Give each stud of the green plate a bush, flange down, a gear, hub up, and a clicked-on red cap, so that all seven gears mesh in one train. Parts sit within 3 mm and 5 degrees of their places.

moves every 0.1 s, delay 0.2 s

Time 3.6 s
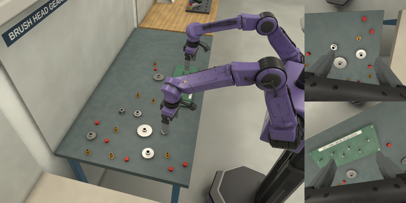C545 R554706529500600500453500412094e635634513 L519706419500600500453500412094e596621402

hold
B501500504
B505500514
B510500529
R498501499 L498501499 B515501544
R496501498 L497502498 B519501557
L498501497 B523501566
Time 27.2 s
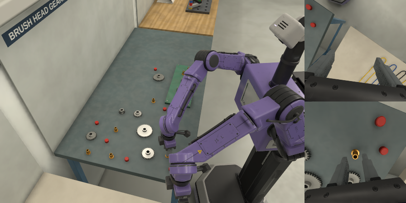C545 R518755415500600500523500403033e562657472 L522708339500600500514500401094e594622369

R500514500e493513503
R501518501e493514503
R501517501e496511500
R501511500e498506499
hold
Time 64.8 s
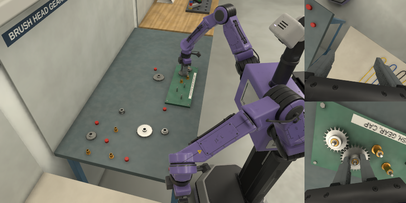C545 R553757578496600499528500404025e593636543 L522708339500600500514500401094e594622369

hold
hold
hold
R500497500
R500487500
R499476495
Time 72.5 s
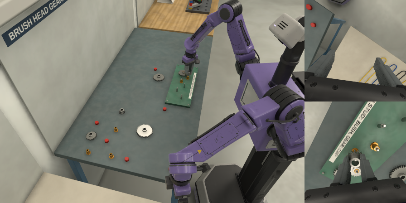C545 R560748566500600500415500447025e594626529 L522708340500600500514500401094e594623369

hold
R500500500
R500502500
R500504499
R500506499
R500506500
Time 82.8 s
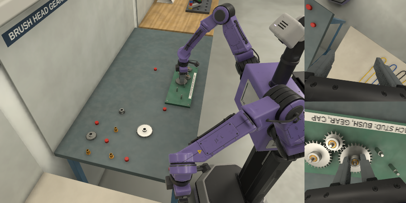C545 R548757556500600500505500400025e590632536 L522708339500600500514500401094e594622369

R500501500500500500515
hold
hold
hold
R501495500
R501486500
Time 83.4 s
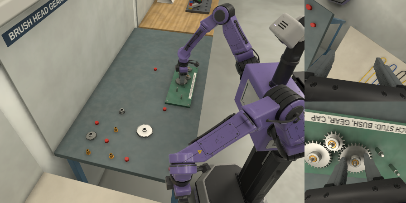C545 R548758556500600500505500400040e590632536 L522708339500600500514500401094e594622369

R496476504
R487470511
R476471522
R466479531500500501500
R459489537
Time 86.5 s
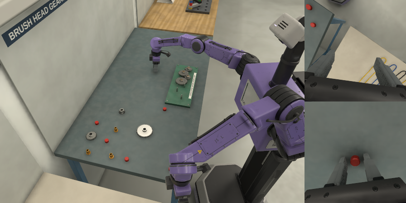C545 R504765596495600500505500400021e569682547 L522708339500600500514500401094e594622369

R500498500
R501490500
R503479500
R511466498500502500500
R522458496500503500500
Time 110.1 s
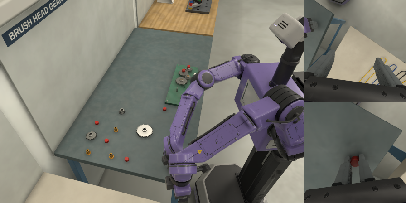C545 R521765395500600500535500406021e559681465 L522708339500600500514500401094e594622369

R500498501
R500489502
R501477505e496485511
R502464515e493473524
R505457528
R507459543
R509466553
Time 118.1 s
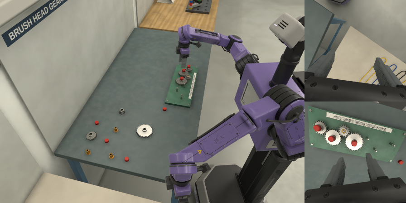C545 R546723555500600500515500401050e624696571 L522708339500600500514500401094e594622369

B500500498
B500500491
B501500482
B501500471
R501500501 L499500502 B501500463
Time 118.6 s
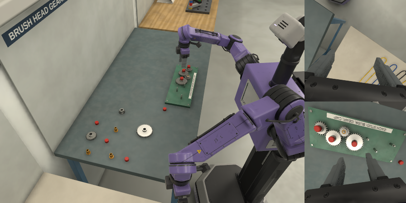C545 R548723556500600500513500401050e627696571 L520708341500600500512500401094e592622370

B501500454
B502500446
R501500501 B502500439
B503500433
L500499501 B503500427
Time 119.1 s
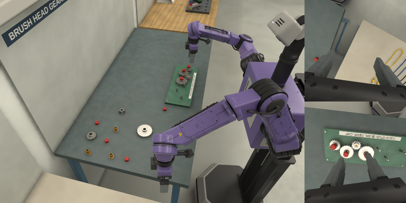C545 R567723570500600500498500400050e649696572 L506708362500600500497500400094e580622380

B503500422
B502500419
B503500416
L501500500 B503500414
R501500500 B503500414
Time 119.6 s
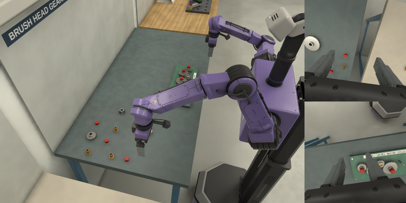C545 R604723587500600500471500404050e685696565 L489708403500600500470500405094e565622400

B503500414
B503500416
B503500418
B502500422
B502500426
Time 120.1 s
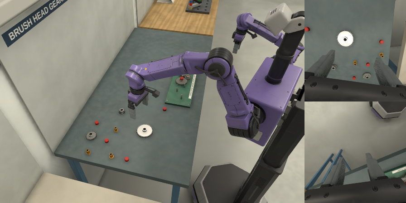C545 R645723592500600500446500416050e714696552 L483708447500600500445500417094e557622421

B502500432
R499499499 B503500439
L499500499 B502500446
B502500453
R499500500 B501500462
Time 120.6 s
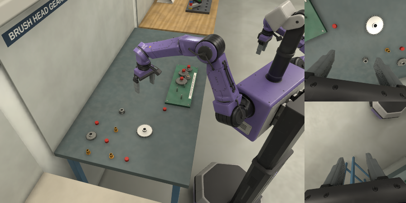C545 R686723586500600500425500434050e742696527 L491708491500600500424500435094e554622447

B501500471
L499500499 B501500480
R499499500 B501500490
R498499501 L499500498
hold
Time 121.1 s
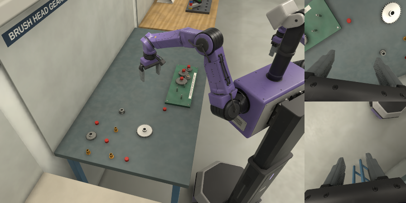C545 R701723580500600500418500443050e749696517 L497708507500600500417500444094e555622455

hold
R500500499 L500500500
hold
hold
hold
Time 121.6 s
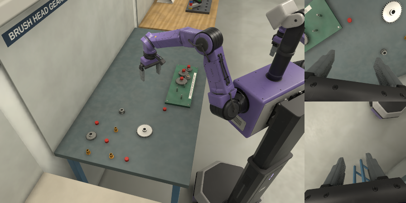C545 R701723580500600500418500443050e749696517 L497708507500600500417500444094e555622455

hold
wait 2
L502502501500501499500
L505505503499503498500
L509510505499505496500
L514515507498508493500e487506502
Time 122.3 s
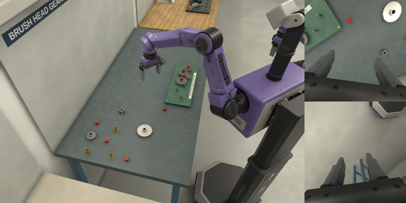C545 R701723580500600500418500443050e749696517 L497708507500600500417500444094e555622455

L520521510498511490500e481509502
L526525512498514488500e477512503
L531527513498517486500e475515504
L535527514499519484500e472518504
L538526514500520482500e468522503
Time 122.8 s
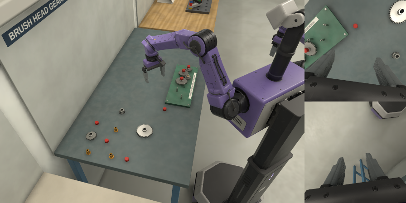C545 R701723580500600500418500443050e749696517 L506717512514599496410511459094e547627457

L540524514502522480500e465526502
L541521513504523478500e463530500
L538517512506523478500e462534497
L534511511509523477500e461538494
L527506510512521477500e462541490
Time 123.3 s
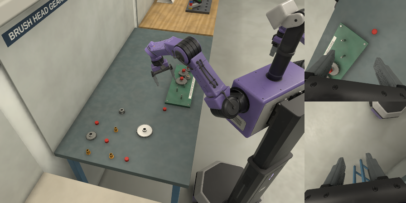C545 R701723580500600500418500443050e749696517 L523728518540591488408539491094e531639458

L519501509514518477500e463544487
L509499508516513479500e464548482
L498499508517506481500e467549478
L487500508516497483500e470552474
L476503509512487484500e475553472
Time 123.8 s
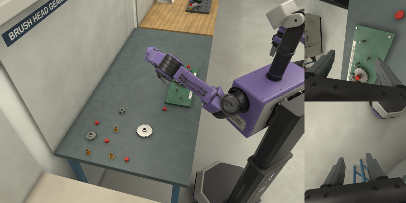C545 R701723581500600500418500443050e749696517 L533730523565575489429565527094e515659452

L465506509508476485500e480550466
L452509507503467486500e484549464
Re500500500 L439510501499459486500e489545458
Re500500500 L425512492495454486500e493540454
L412512479493452486500e498533451
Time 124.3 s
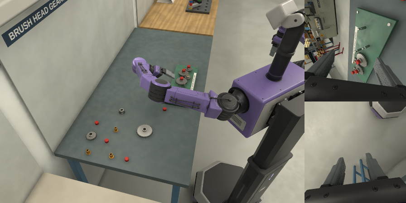C545 R701723581500600500418500443050e749696517 L519732527579558522439577518094e506682437

L402512464492451488500e502525448
L395511446491450491500e505516444
L394510429490452494500e508506445
L399510413489455499500e509496447
L410510403486461504500e512488452
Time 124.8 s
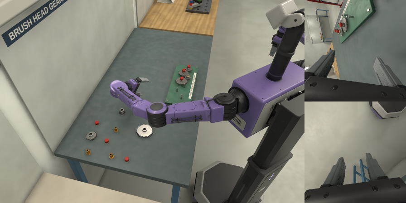C545 R701723581500600500418500443050e749696517 L476738511552550569461586467094e506693413

L425510399483468508500e513482456
L442509401479476511500e513479463
L457508407477482512500e513478469
L468506416475488511500
Re500499501 L477502426474492510500e509472486
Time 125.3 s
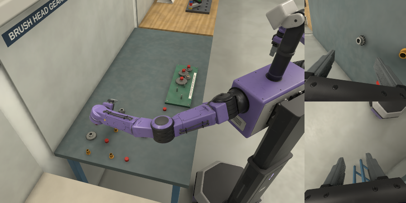C545 R701723580500600500418500443050e749696517 L440742467508571570480570431094e512685394

L483499437475495509500e506469493
L486495445474497509500e505467497
L485488450474498510500e503467501
L489487461477499508500e503474503
L491489471481500507500e502480504
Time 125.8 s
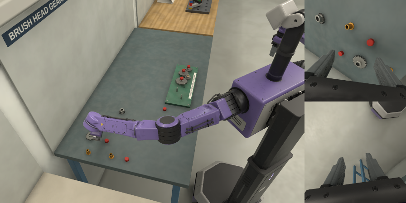C545 R701723580500600500418500443050e749696517 L430742436489591539481537409094e515673390

L492489477484500506500e501482505
L492489482486501505500e502485505
L494490486489501504500e501488505
L495491490491501503500e500491505
L497494493494501502500
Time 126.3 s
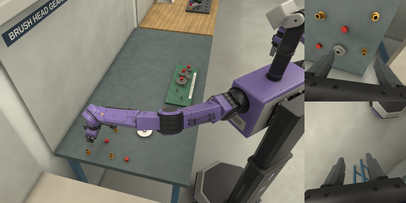C545 R701723580500600500418500443050e749696517 L426736424479597513478508403094e516665392

L498496496496500502500
L499499498498500501500
hold
L500500500
hold
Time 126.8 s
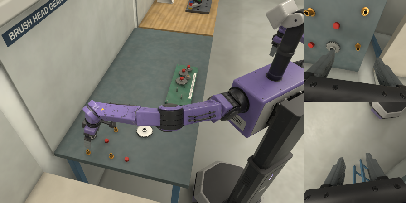C545 R701723580500600500418500443050e749695517 L425734421476597506478500403094e516663393

hold
L495502500500500500460
L490505498500500500460e494518502
L487510495500500500460e491539497
L486513499e492550497
L486515502
L486514503499500501470
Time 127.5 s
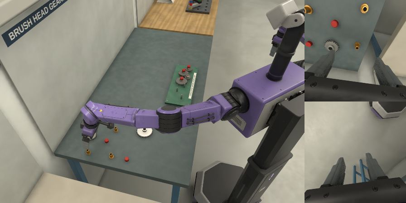C545 R701723581500600500418500443050e749696517 L422736420477597506477500403079e514675392

L487516500
L486525500
L486534500500500500500
L489535500e493522523
L493528500e496510515
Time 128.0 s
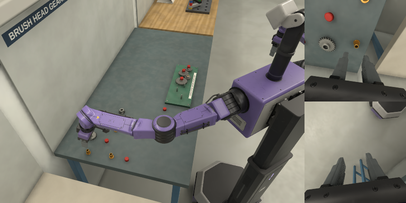C545 R701723581500600500418500443050e749696517 L415745420476597505477500403034e510691400

L497515500
hold
hold
hold
hold
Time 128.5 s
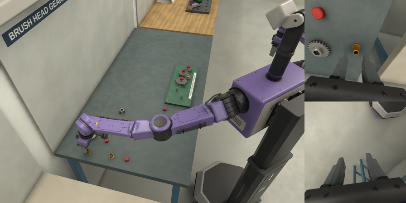C545 R701723580500600500418500443050e749696517 L413754421477597506477500403034e508693404

L499507500
L499513500
L499517500
L499516500e498503508
L499511500
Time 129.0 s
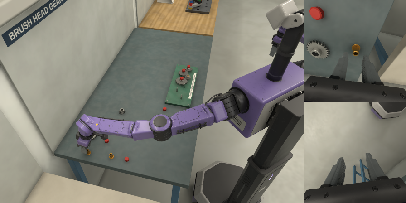C545 R701723580500600500418500443050e749696517 L413757421477597506477500403034e508695406

hold
hold
L501500500500500500466
L500500500
hold
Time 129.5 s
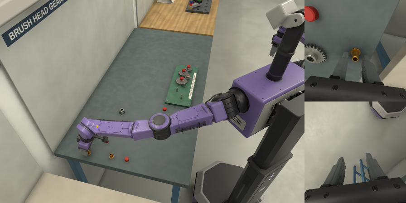C545 R701723580500600500418500443050e750696517 L412761421476597506477500403034e508695407

hold
L500498500
L501489501
L503477503
L511464510500502500500
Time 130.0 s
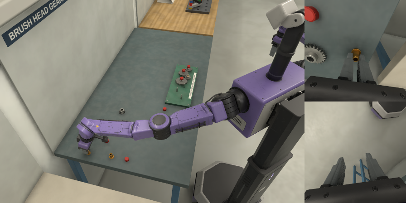C545 R701723580500600500418500443050e750696517 L412760421477597506477500403015e508695407

L521458518500505500500
L532460527500507500500
L540466534501509499500
L546476539501510499500
L548484542500510499500
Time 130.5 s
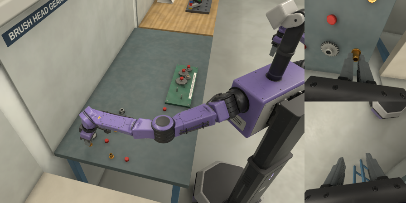C545 R701723580500600500418500443050e749695517 L420744428476597506472499404015e512682393

L549492544500510499500
L549496544501511499500
L549499544501511499500
L549501544500511499500
L549501544500511499500
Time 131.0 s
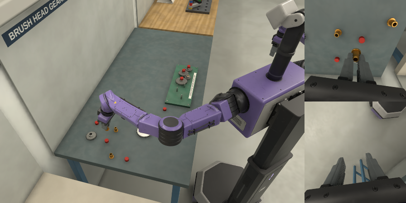C545 R701723580500600500418500443050e749695517 L440739445477597510458499409015e517676387

L550500544500511499500
L550500544501511499500
L550500544500511499500
L549500544500510499500
L549500545500510500500
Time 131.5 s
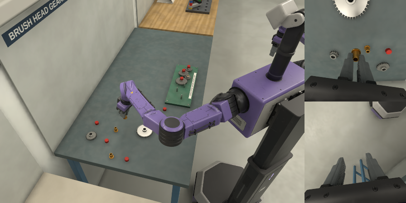C545 R701723580500600500418500443050e749696517 L465739467480597514442500418015e516677387

L548500544501511500500
L549500543501511500500
L549499543500511499500
L549500543500510499500
L549500544500510500500
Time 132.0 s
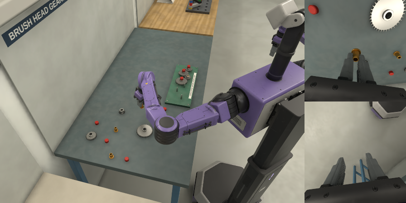C545 R701723580500600500418500443050e749696517 L487739487483597517429500429015e511685396

L549500543500510500500
L550500543500511500500
L549500543501511500500
L549500543501511500500
L549499543501511500500
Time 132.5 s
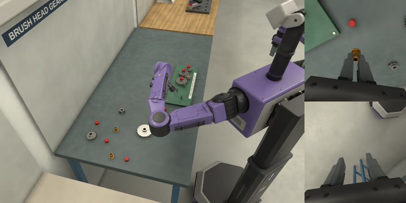C545 R701723580500600500418500443050e749696517 L509739507486597519419500442015e506695416

L549499543500511500500e504515555
L549500543500510500500e508514556
L549500543500510500500e512512556
L548501542501510500500e515508553
L547506540501510500500e518509549
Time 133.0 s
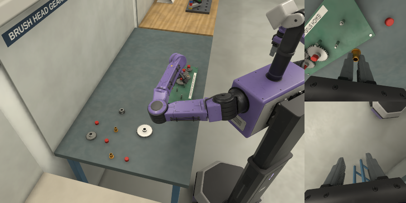C545 R701723580500600500418500443050e749696517 L532739527489597521410499456015e508701441

L543511537501509499500e520511543
L531517527501507499500e517513529
L518520515e512513515
L507516505501502500500
hold
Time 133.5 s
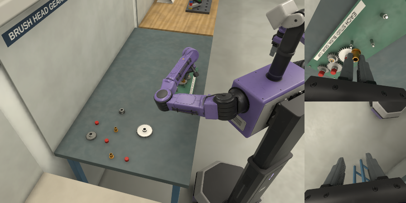C545 R701723581500600500418500443050e749696517 L550743543493597523405500469015e516706458

hold
hold
hold
L500501500
L499503500
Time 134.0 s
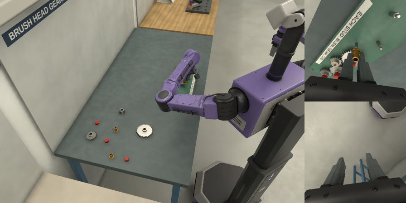C545 R701723580500600500418500443050e749696517 L551746544493597523405500470015e516707458

L499505500
L499506501
L499506501
L500506500
L500506499
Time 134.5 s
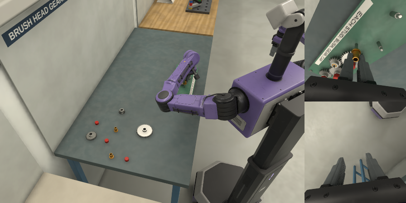C545 R701723580500600500418500443050e750696517 L551748544493597523405500470015e516708458

L500506499
L500506500
L500507500
L500508500
L500507500
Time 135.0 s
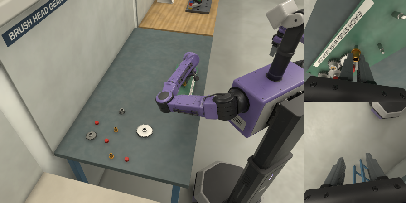C545 R701723580500600500418500443050e750696517 L551751544493597523405500470015e517709457

L500506500
L500506500
L500507500e502506499
L500507500
L500507500
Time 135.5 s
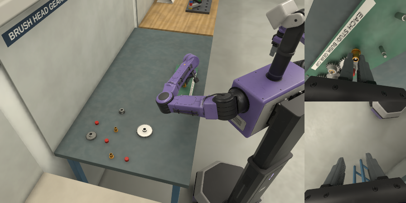C545 R701723580500600500418500443050e749696517 L551754544493597523405500470015e517710457

L500506500
L500505500
hold
hold
L500501500499500500519
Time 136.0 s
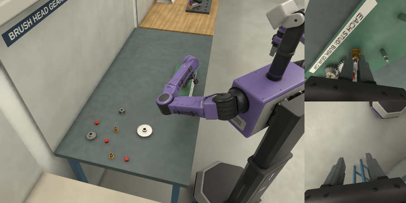C545 R701723580500600500418500443050e749696517 L551757544493597523405500470015e517711457

hold
L500501500500500500500
hold
L499497499
L499487500
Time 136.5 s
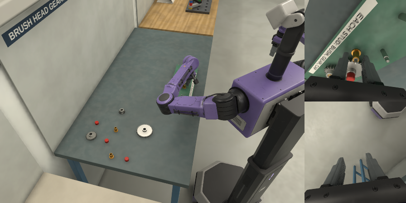C545 R701723581500600500418500443050e750696517 L551757544493597523405500470034e518711457

L496476497e496490500
L486469488499500500500e490487491
L474470477498500499500e484485478
L461478468497500499500e481486466
L454488462497500499500e482488458
